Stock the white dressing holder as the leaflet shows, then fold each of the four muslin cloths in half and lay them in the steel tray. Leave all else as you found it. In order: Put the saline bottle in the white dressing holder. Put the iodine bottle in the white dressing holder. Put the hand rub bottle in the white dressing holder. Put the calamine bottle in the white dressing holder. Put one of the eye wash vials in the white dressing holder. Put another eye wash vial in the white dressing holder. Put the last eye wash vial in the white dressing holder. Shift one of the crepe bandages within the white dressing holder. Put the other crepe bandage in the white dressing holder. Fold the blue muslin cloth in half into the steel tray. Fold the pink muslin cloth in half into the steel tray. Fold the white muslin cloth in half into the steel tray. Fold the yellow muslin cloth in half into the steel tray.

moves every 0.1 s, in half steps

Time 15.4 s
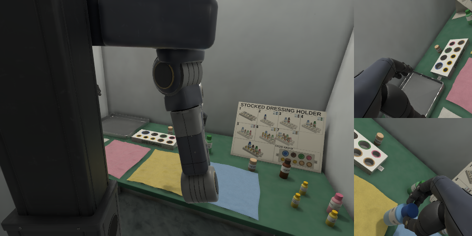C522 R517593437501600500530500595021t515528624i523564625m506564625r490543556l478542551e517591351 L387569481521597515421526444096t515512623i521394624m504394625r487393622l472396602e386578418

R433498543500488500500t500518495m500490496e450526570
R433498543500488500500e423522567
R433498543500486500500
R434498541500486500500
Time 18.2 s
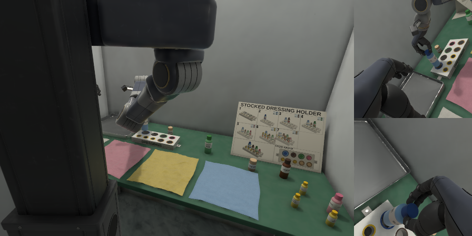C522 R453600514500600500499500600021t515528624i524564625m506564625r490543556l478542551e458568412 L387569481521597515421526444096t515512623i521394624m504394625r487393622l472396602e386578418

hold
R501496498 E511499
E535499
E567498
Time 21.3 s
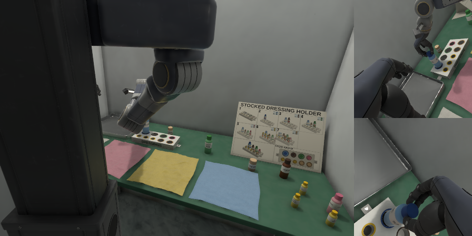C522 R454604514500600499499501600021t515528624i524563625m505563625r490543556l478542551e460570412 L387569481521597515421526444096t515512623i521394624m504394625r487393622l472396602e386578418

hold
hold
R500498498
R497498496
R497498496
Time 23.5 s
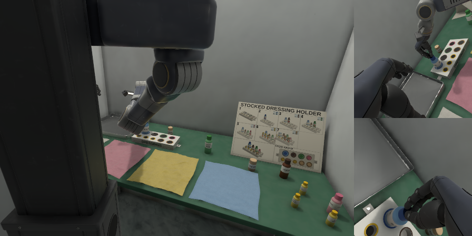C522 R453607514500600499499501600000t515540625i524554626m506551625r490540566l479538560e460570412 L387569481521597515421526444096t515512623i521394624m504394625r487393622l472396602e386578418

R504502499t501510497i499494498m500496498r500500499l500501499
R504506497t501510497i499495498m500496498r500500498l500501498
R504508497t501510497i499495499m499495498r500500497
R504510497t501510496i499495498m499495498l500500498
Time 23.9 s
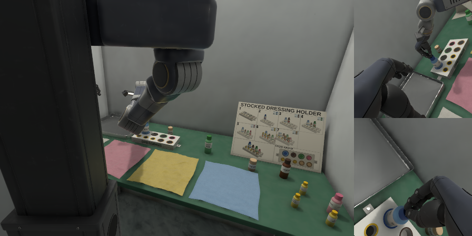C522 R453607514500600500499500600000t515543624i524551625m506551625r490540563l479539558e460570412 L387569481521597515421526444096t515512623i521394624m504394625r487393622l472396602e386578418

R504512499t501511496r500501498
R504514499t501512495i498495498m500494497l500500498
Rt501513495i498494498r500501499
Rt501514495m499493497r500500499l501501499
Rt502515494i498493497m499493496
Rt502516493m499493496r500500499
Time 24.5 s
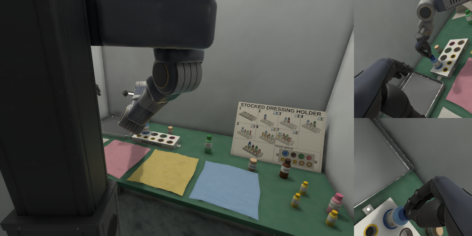C522 R453607514500600500499500600000t515544624i523550625m506549625r490541561l479540556e460570412 L387569481521597515421526444096t515512623i521394624m504394625r487393622l472396602e386578418

R505506497t502515493i498494497m500494496
R505484495t501501498i500505500m500506500r500500501l500500501
R508462490500500500500t500479501i502517501m501519501r500500502l500500502
R516446478502502500500t500468502i501527501m501530501r500501503l500500503
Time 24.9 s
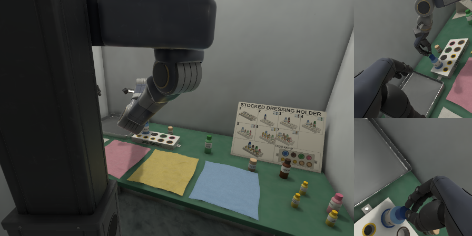C522 R454602513500600500499500600012t515534624i524562626m506562625r490541563l479540557e460570412 L387569481521597515421526444096t515512623i521394624m504394625r487393622l472396602e386578418

R531452461502504500500t499471502i500521501m500525501r500500502l500500502
R549470441500506500500t500484500i499515500m500515500r500500502
R563486428500508500500i499507499l500499501
R568492423500508500500r500499501e513538452
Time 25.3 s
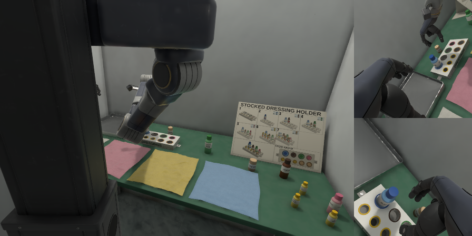C522 R465596500500600501504499600055t515512625i524581626m507582625r490541565l478540559e461576404 L387569481522597515421526444096t515512623i521394624m504394625r487393622l472396602e386578418

R567494421498508500500r500499501e515534454
R567494421498508500500e522532457
R568494423498508500500e526532458
R568494423498508500500e531532461
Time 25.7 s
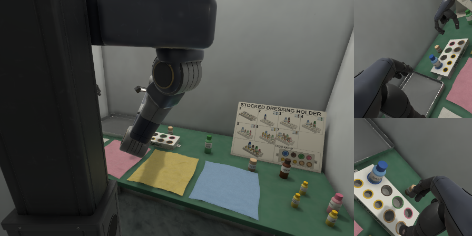C522 R480595483500600501510499599056t515511625i523582625m507583625r490540566l478539559e465584394 L387569481521597515421526444096t515512623i521394624m504394625r487393622l472396602e386578418

R568496423498508500500e533530461
R570496422498508500500e535528460
R573496426500510500500
R579496435500514500500
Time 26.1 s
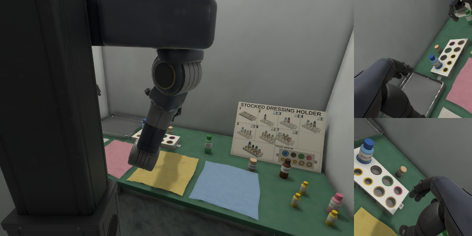C522 R495594467500600501518499598056t515511625i523582625m507583625r490540566l478539559e474590384 L387569481521597515421526444096t515512623i521394624m504394625r487393622l472396602e386578418

R584498444498518500500
R588500449498522500500
R590500453498522500500
R590500453500522500500e517504494
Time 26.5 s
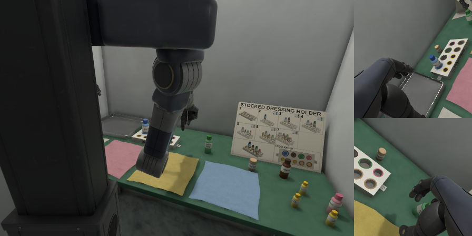C522 R515593456500600500533500594056t515511625i523582625m507583625r490540566l478539559e482593380 L387569481521597515421526444096t515512623i521394624m504394625r487393622l472396602e386578418

R590500453500522500500
R590500451500522498500
R590500451500522498500
R590500453500522500500
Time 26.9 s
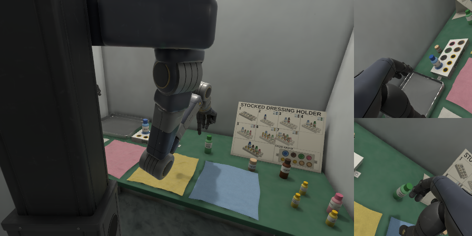C522 R534593446500600501548500588056t515511625i523582625m507583625r490540566l478539559e485594380 L387569481521597515421526444096t515512623i521394624m504394625r487393622l472396602e386578418

R591500457500522500500
R592502461500520500500
R593504467500516500500e505482576
R596504470500514498500
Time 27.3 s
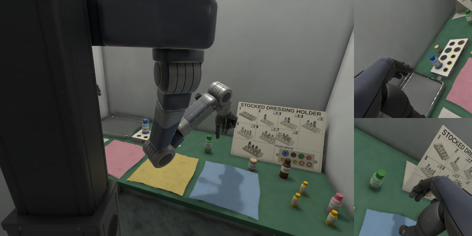C522 R555594438499600501560500580056t515511625i523582625m507583625r490540566l478539559e486591393 L387569481521597515421526444096t515512623i521394624m504394625r487393622l472396602e386578418

R598504472500514498500
R599502474500514498500
R599502474500514498500
R599504474500514498500
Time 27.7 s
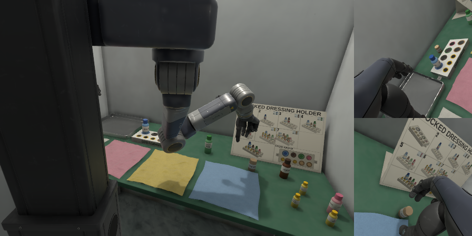C522 R577595433500600500568500573056t515511625i523582625m507583625r490540566l478539559e496586408 L387569481521597515421526444096t515512623i521394624m504394625r487393622l472396602e386578418

R597504474500514500500e563470546
R596504472500516500500e565468540
R597504474500516498500e567470529
R597504474500514498500e568470521
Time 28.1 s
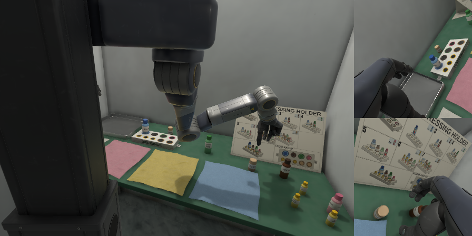C522 R598596428499600500576501566056t515511625i523582625m507583625r490540566l478539559e511579417 L387569481521597515421526444096t515512623i521394624m504394625r487393622l472396602e386578418

R595506474502514498500e568468515
R595510474502514498500
R586520480500512498500
R565534489500508498500
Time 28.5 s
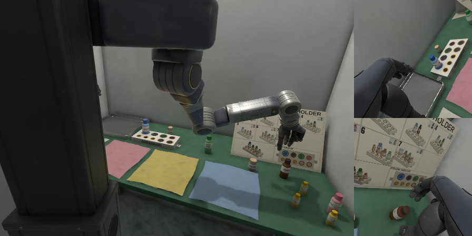C522 R618600423500600500581500559056t515511625i523582625m507583625r490540566l478539559e527573418 L387569481521597515421526444096t515512623i521394624m504394625r487393622l472396602e386578418

R546546495
R536554499
R527548501
R513526502
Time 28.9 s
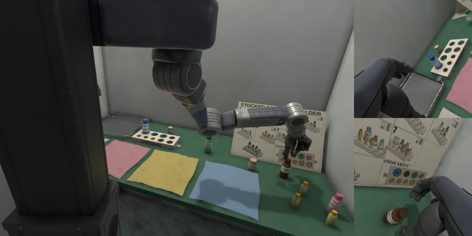C522 R626610423500600500581500558056t515511625i523582625m507583625r490540566l478539559e532572415 L387569481521597515421526444096t515512623i521394624m504394625r487393622l472396602e386578418

R502508500
hold
hold
hold
hold
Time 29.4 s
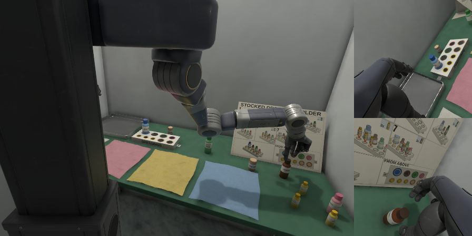C522 R626611423500600500582500558056t515511625i523582625m507583625r490540566l478539559e532573415 L387569481521597515421526444096t515512623i521394624m504394625r487393622l472396602e386578418

R496498499
hold
hold
hold
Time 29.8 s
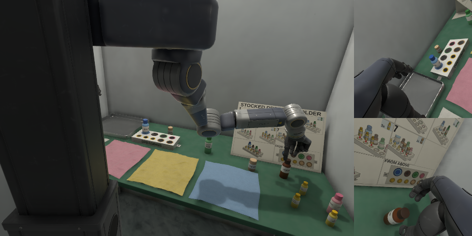C522 R626611423500600500582500558056t515511625i523582625m507583625r490540566l478539559e531573415 L387569481521597515421526444096t515512623i521394624m504394625r487393622l472396602e386578418

R497516496
R497536496
R498544498
R500542498e495506497
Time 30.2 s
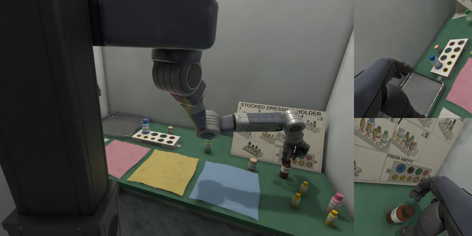C522 R625617423500600500582500558056t515511625i523582625m507583625r490540566l478539559e530575414 L387569481521597515421526444096t515512623i521394624m504394625r487393622l472396602e386578418

R500542498
R498538498
R497524496
hold
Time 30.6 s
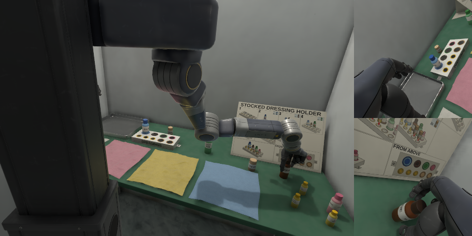C522 R625625423500600500582500558056t515511625i523582625m507583625r490540566l478539559e530576412 L387569481521597515421526444096t515512623i521394624m504394625r487393622l472396602e386578418

hold
hold
Rt500505500i500495500m500495500
hold
Rt500505500i500495500m500495500
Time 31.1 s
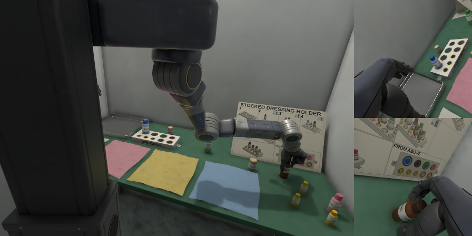C522 R625625423500600500582500558048t515515625i523578625m507578626r490540566l478539559e530576412 L387569481521597515421526444096t515512623i521394624m504394625r487393622l472396602e386578418

Rt500504500i500495500m500495500
Rt500504500i500495500m500495500
Rt500504500i500495500m500495500
Rt500504500i500495500m500494500
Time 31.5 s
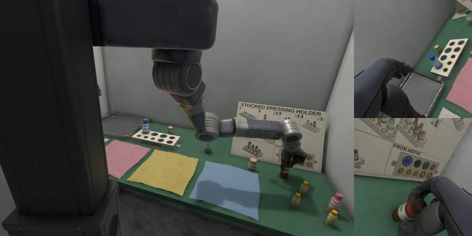C522 R625625423500600500582500558037t516520625i523572625m507572626r490540566l478539559e530576412 L387569481521597515421526444096t515512623i521394624m504394625r487393622l472396602e386578418

Rt499505500i500496500m500495500
Rt499505500i500496500m500494500
Rt500505500i500495500m500494500
Rt500501500i500495500m500499500
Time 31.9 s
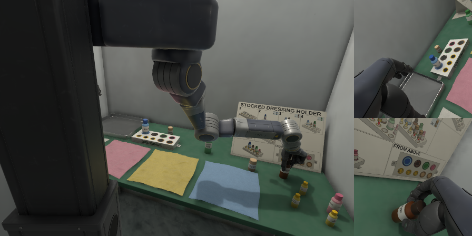C522 R625625423500600500582500558029t515523625i524567626m507567626r490540566l478539559e530576412 L387569481521597515421526444096t515512623i521394624m504394625r487393622l472396602e386578418

Rt500505499i500499500m500498499
Rt501513497i500497499m499495498r500500498l501500498
Rt502519495i499494498m499492497r500500497
Rt502519495i499492498m499491497l501500497
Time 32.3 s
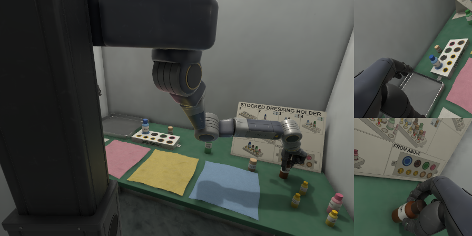C522 R625625423500600500582500558027t515526624i524568625m506567626r490540563l479539557e530576412 L387569481521597515421526444096t515512623i521394624m504394625r487393622l472396602e386578418

Ri499491497m500490496r500500497
Rr500500497l501500498
Rt501518495r500500497l500500498
Ri499492498r500500497l500500498
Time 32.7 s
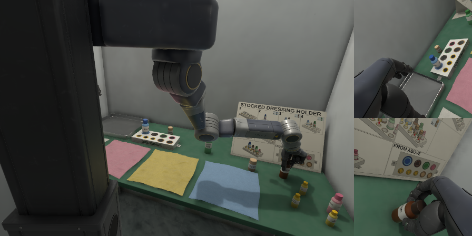C522 R625625423500600500582500558026t515526624i524567625m507566625r491540560l479539555e529576412 L387569481521597515421526444096t515512623i521394624m504394625r487393622l472396602e386578418

R498482498
R497454496r500501497l500501498
R495434497
R493430497
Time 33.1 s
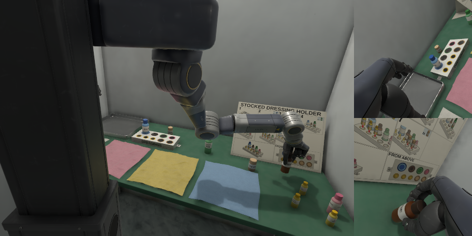C522 R625616423501600500582500558026t515526624i524567625m507566625r491541557l479540552e530575414 L387569481521597515421526444096t515512623i521394624m504394625r487393622l472396602e386578418

R480436500500498502500r499501499l500501499
R458446505500494502500
R433462510500490500500e453512512
R411480514500488500500r500502499l500501499e434524505
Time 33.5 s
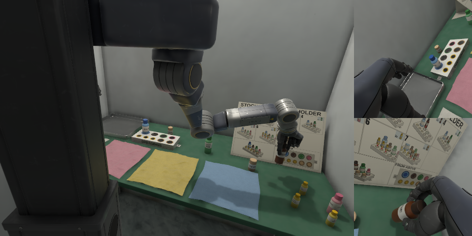C522 R614606424500600500579499562026t515526624i524567625m507566625r490542557l478541552e525575416 L387569481521597515421526444096t515512623i521394624m504394625r487393622l472396602e386578418

R401490516500488500500
R399494517500488502500
R399494517500488502500
R401496516500488502500
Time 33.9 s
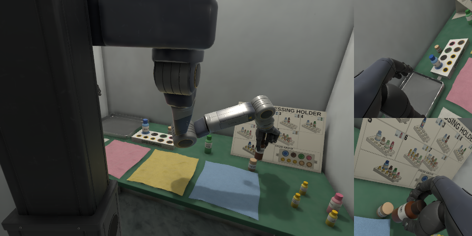C522 R592604429501600500573499569026t515526624i524567625m507566625r490543556l478542551e508583412 L387569481521597515421526444096t515512623i521394624m504394625r487393622l472396602e386578418

R401496516500486502500e428530456
R401496516500486502500e430528447
R399496517500488502500e437530431
R399496517500488502500e448530417
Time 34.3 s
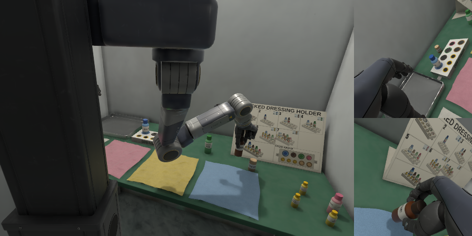C522 R570603433500600500566499576026t515526624i524567625m507566625r490543556l478542551e493590399 L387569481521597515421526444096t515512623i521394624m504394625r487393622l472396602e386578418

R403496516500488502500
R409496515500488502500e504526369
R413496516500488500500e557520339
R413498524500488500500e585504358
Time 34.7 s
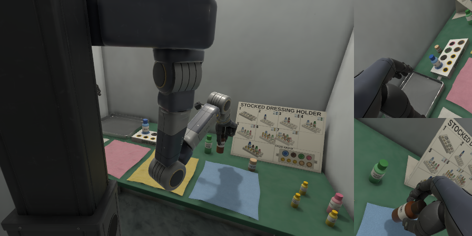C522 R551602437501600500558499581026t515526624i524567625m507566625r490543556l478542551e494596370 L387569481521597515421526444096t515512623i521394624m504394625r487393622l472396602e386578418

R409500533500488502500e569494417
R410504541500488502500e528496478
R410504551500486502500e497502517
R413502553500488502500
